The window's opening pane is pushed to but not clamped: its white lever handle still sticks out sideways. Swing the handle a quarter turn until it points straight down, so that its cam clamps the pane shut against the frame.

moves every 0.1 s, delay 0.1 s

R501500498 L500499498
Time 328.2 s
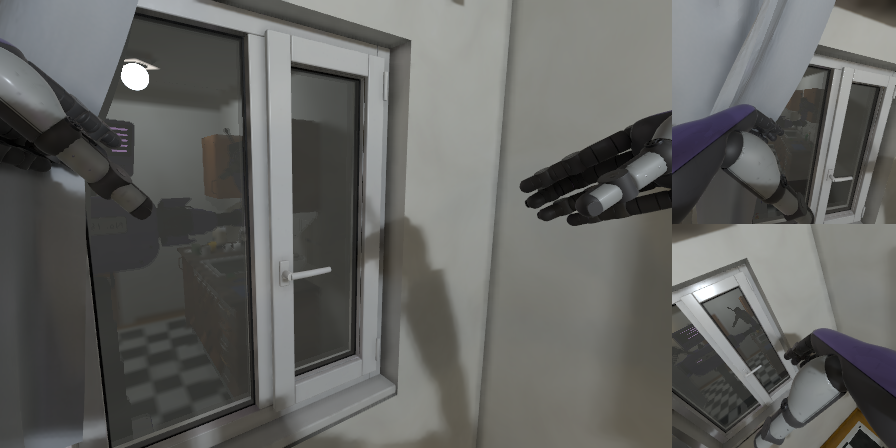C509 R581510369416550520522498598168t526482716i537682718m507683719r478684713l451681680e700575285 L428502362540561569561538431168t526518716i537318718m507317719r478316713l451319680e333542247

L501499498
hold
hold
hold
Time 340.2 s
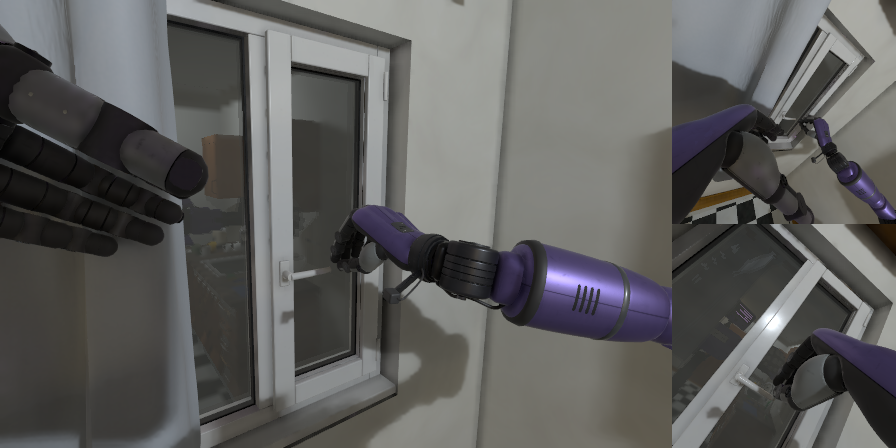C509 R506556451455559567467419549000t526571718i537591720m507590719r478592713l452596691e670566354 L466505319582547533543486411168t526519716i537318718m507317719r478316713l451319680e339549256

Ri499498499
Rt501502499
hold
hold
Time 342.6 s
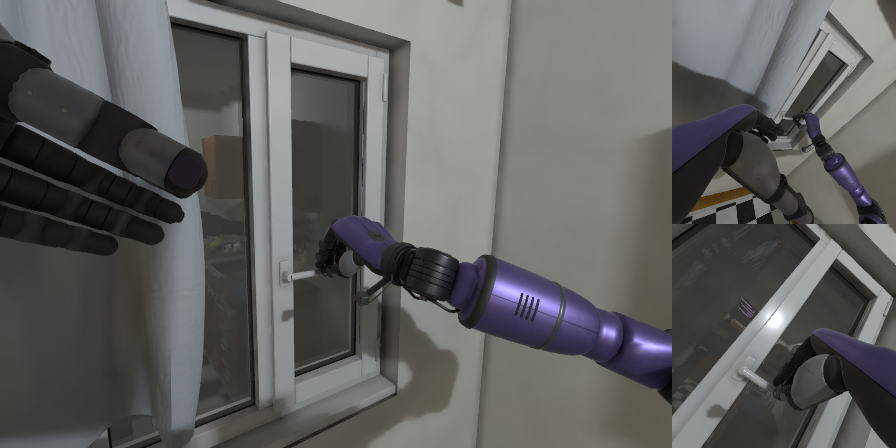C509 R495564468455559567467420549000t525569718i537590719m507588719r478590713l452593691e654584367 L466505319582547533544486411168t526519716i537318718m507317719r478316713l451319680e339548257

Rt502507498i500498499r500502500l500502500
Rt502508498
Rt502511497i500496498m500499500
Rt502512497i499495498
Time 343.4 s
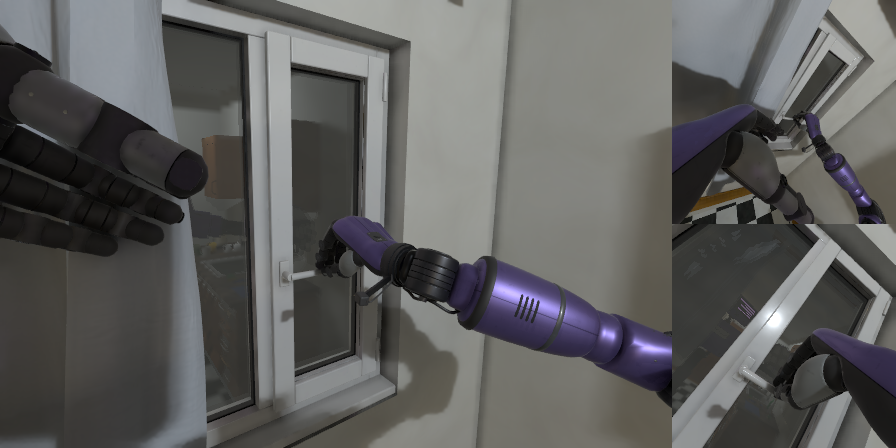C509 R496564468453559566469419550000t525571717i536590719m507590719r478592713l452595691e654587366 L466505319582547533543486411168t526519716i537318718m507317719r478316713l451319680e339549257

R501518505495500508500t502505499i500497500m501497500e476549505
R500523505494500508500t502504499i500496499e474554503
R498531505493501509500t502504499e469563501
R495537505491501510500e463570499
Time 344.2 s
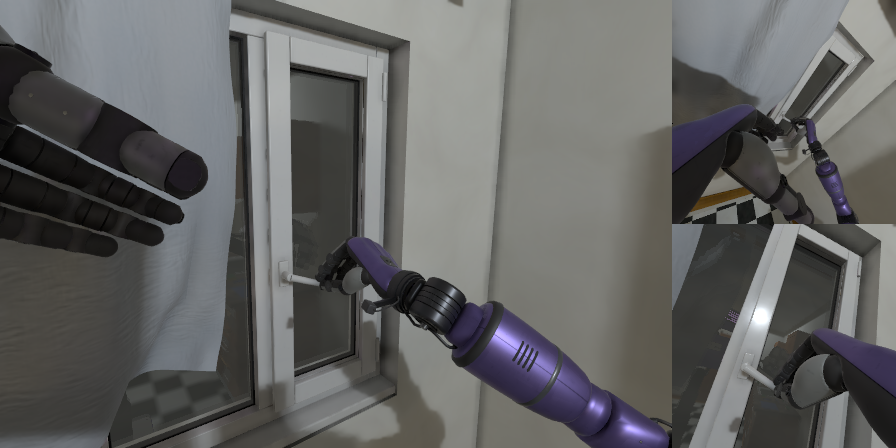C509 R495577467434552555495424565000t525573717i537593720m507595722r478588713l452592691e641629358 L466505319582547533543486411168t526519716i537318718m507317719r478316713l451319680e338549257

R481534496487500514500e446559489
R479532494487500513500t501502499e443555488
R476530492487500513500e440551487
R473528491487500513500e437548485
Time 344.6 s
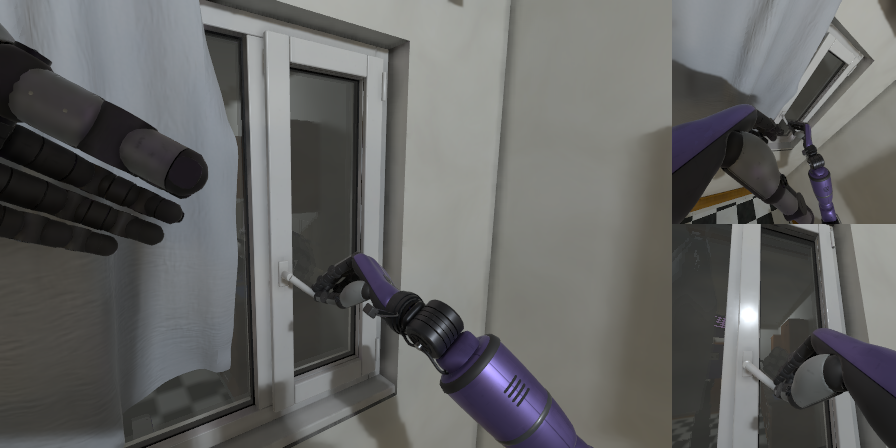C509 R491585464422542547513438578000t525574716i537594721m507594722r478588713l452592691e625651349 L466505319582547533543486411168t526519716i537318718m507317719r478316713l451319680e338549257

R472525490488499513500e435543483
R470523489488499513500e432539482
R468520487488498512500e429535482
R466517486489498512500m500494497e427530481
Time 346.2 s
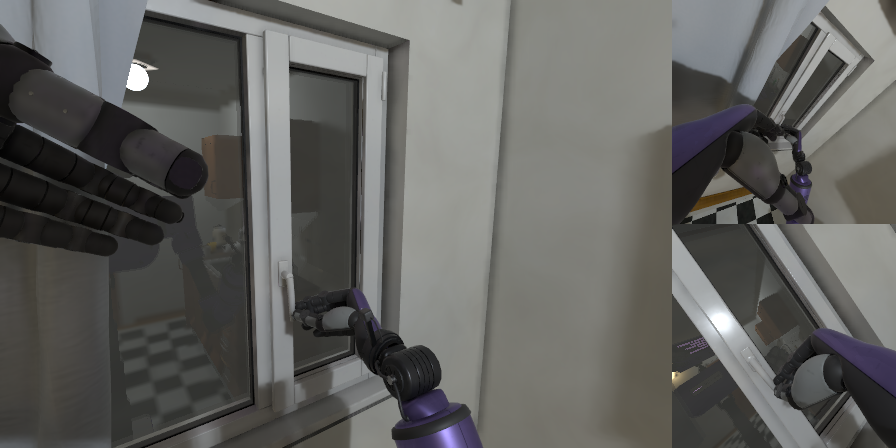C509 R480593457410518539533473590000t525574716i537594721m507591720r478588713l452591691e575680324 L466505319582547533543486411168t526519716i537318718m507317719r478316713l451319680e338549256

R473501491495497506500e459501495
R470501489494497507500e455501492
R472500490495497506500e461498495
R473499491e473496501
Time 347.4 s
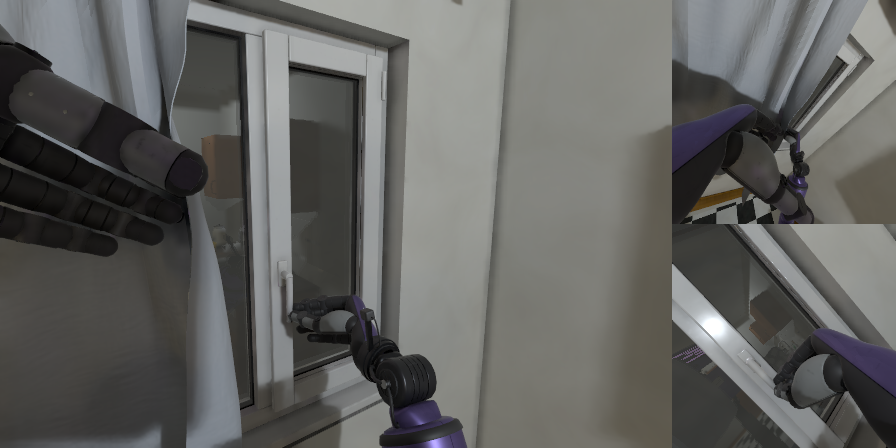C509 R479593455408511538537485592000t526574717i537596721m507593721r478589713l452592691e564682317 L466505319582547533544486411168t526519716i537318718m507317719r478316713l451319680e338549256

R515498499502498497500t500451503i502546502m499547501r499545503l498548502e537494519
R524496493504498495500t500449500i500550499m500551498r500547500l502548499e531496512
R534494484506499492500t500465498r502529498l503535496e531498505
R538493477507499490500i499514496r502514497l502517497e540497503
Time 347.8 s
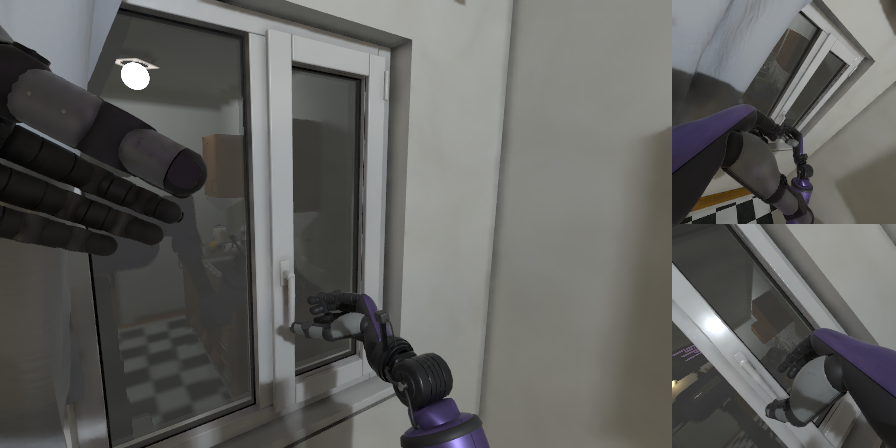C509 R491593452409517538534476591101t526519718i537645720m506647719r478641714l451648692e580682318 L466505319582547532543486411168t526519716i537318718m507317719r478316713l451319680e339549256

R538494472507499489500i499505499r501509498e547496500
R536495472507499489500e548494498
R532496476506498490500e544492498
R527497479505498492500e538491499
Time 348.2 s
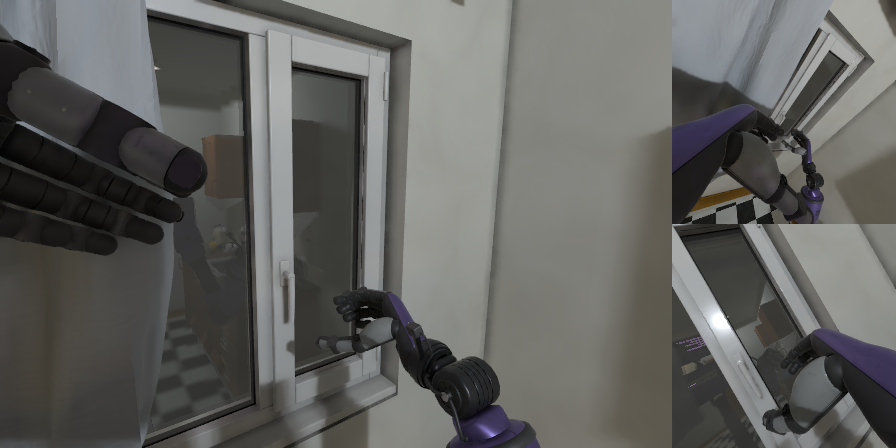C509 R505593442412526540530464588106t526516718i536648720m507648719r478649713l451653691e602681313 L466505319582547533543486411168t526519716i537318718m507317719r478316713l451319680e339549256

R521496483504499494500
R515497487503499496500
R508497493502499498500
hold
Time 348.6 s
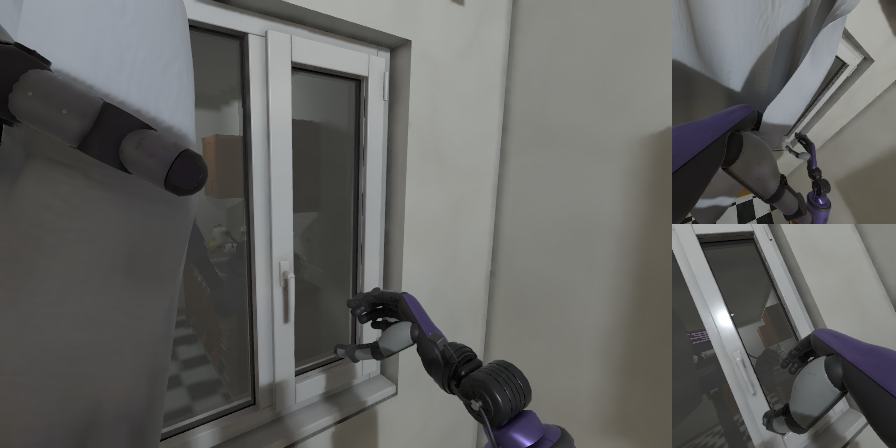C509 R511593438414530541527458587106t526516718i536648720m507648719r478649713l451653691e612679311 L466505319582547533543486411168t526519716i537318718m507317719r478316713l451319680e339549256

R500498499500499500500
hold
hold
hold
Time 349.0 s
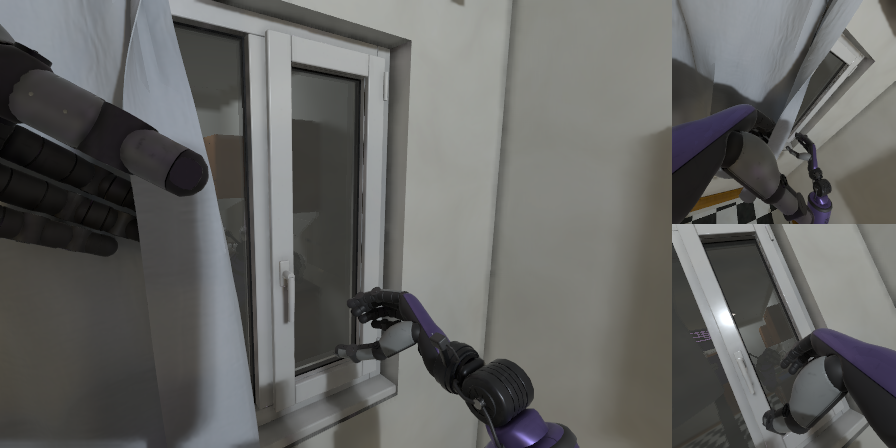C509 R511593437414530540526458587106t526516718i536648720m507648719r478649713l451653691e613679311 L466505319582547533543486411168t526519716i537318718m507317719r478316713l451319680e339549256

hold
R502499498
R503498498
hold
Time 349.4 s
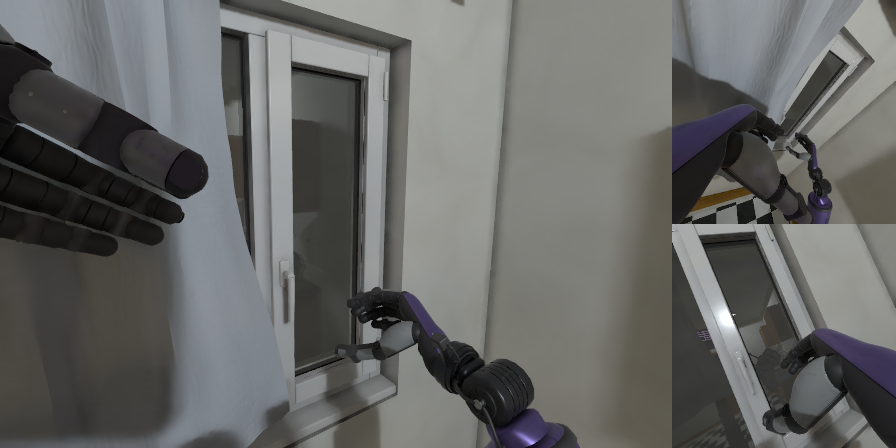C509 R512593437414530540526458587106t526516718i536648720m507648719r478649713l451653691e613679311 L466505319582547533543486411168t526519716i537318718m507317719r478316713l451319680e339549256

hold
hold
hold
hold
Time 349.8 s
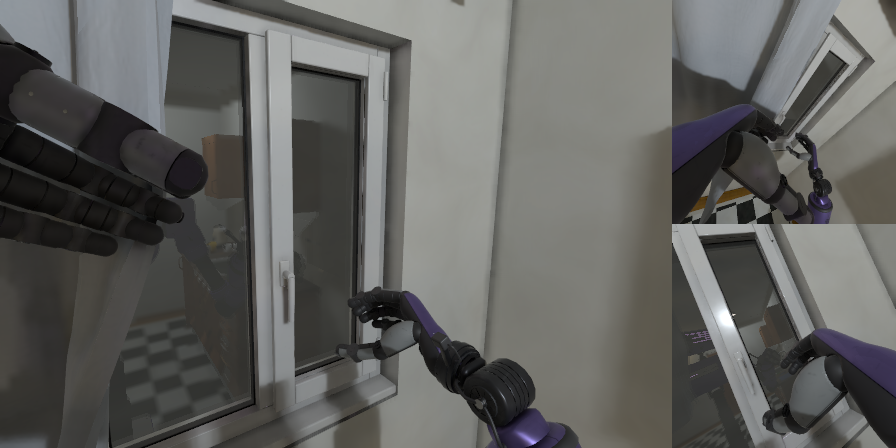C509 R512592437414530540526458587106t526516718i536648720m507648719r478649713l451653691e613679311 L466505319582547533543486411168t526519716i537318718m507317719r478316713l451319680e339549256

hold
hold
hold
hold
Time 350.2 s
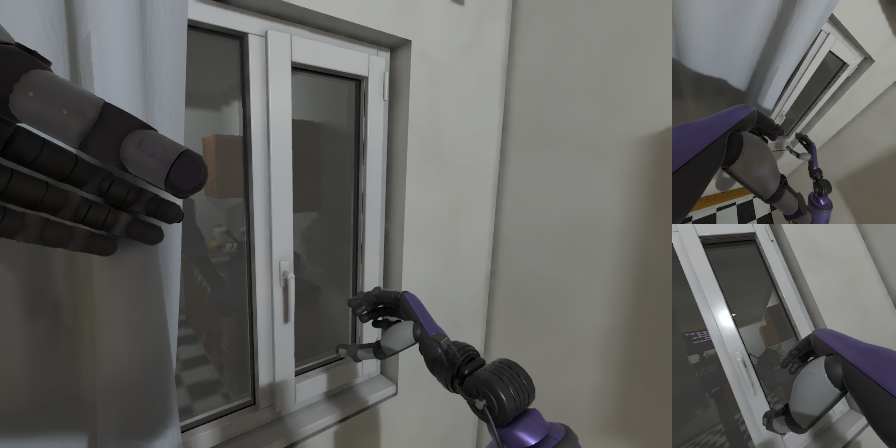C509 R512593437414530540526458587106t526516718i536648720m507648719r478649713l451653691e613679311 L466505319582547533543486411168t526519716i537318718m507317719r478316713l451319680e339549256

hold
hold
hold
hold
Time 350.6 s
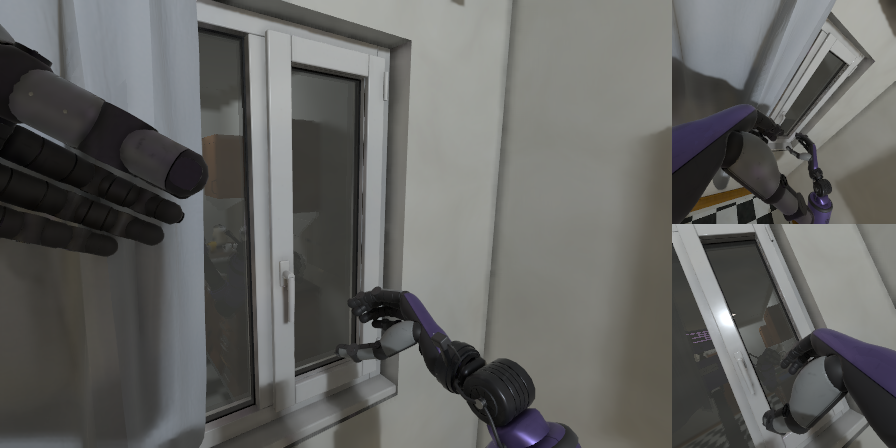C509 R512593437414530540526458587106t526516718i536648720m507648719r478649713l451653691e613679311 L466505319582547533543486411168t526519716i537318718m507317719r478316713l451319680e339549256

hold
hold
hold
hold
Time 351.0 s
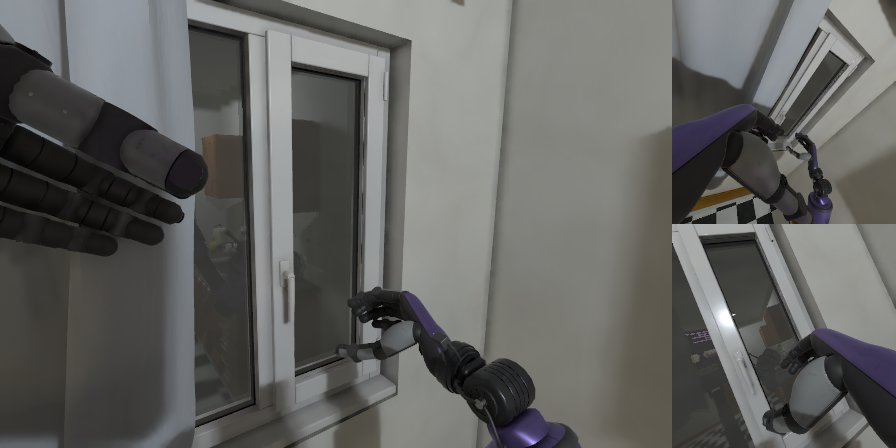C509 R512593437414530540526458587106t526516718i536648720m507648719r478649713l451653691e613679311 L466505319582547533543486411168t526519716i537318718m507317719r478316713l451319680e339549256

hold
hold
hold
hold
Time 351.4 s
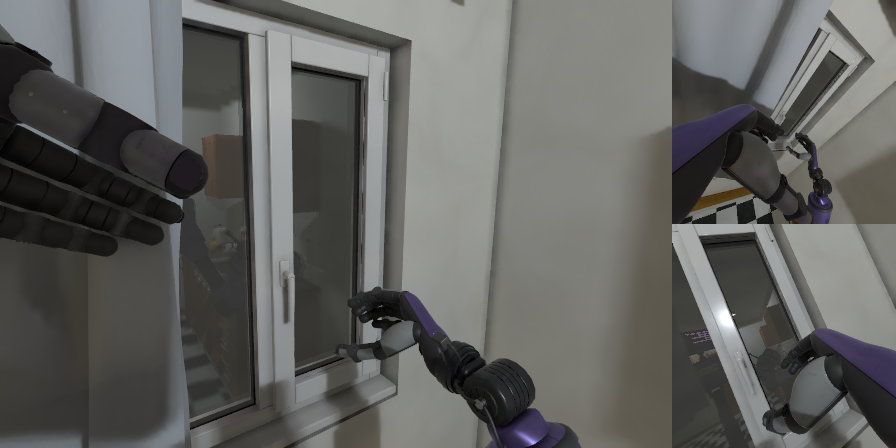C509 R512593437414530540526458587106t526516718i536648720m507648719r478649713l451653691e613679311 L466505319582547533543486411168t526519716i537318718m507317719r478316713l451319680e339549256

hold
hold
hold
hold
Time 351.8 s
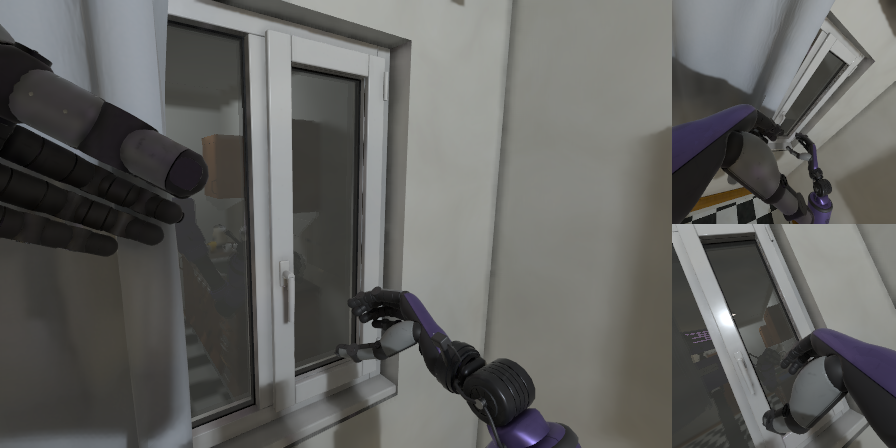C509 R512593437414530540526458587106t526516718i536648720m507648719r478649713l451653691e613679311 L466505319582547533543486411168t526519716i537318718m507317719r478316713l451319680e339549256

hold
hold
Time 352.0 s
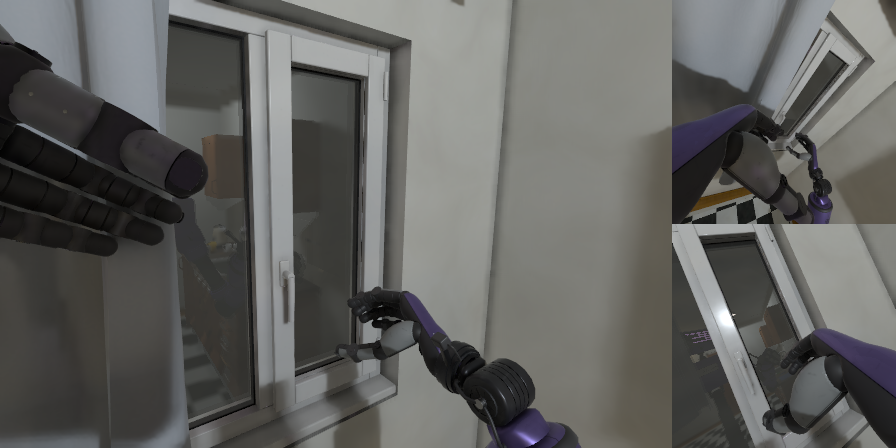C509 R512593437414530540526458587106t526516718i536648720m507648719r478649713l451653691e613679311 L466505319582547533543486411168t526519716i537318718m507317719r478316713l451319680e339549256

hold
hold
hold
hold
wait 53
done
